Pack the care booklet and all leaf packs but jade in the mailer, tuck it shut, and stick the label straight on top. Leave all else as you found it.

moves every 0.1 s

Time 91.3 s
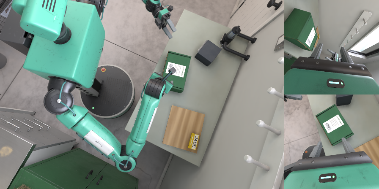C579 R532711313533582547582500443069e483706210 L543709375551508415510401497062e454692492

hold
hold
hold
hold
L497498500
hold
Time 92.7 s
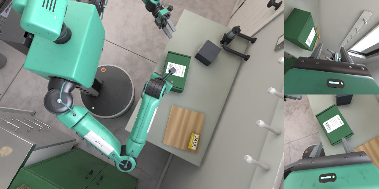C579 R533711313533582547582500443069e483706210 L543709375551508415510401497062e454692492

done
